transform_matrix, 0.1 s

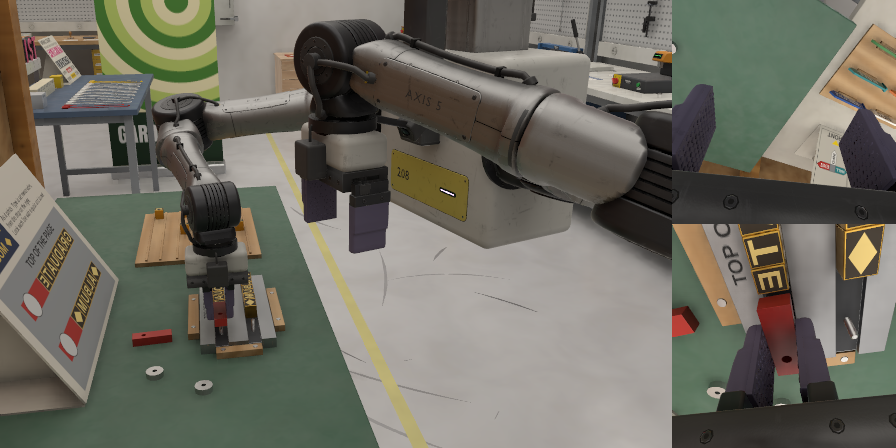R 410 -109 55, 0 0 -100, -96 29 0, 20. L 380 251 309, 0 0 -100, 0 100 0, 94. Base. Camera 706 846 551, -44 -83 -34, -88 47 0
right matrix: -0.287 -0.958 -0.004 0.410 -0.958 0.287 0.002 -0.109 -0.001 0.004 -1.000 0.055; gripper: 0.020
left matrix: -1.000 -0.001 -0.001 0.380 -0.001 1.000 0.000 0.251 0.001 0.000 -1.000 0.309; gripper: 0.094
base: 0.000 0.000 0.000

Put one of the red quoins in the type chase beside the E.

right matrix: -0.287 -0.958 -0.004 0.410 -0.958 0.287 0.003 -0.109 -0.001 0.004 -1.000 0.051; gripper: 0.010
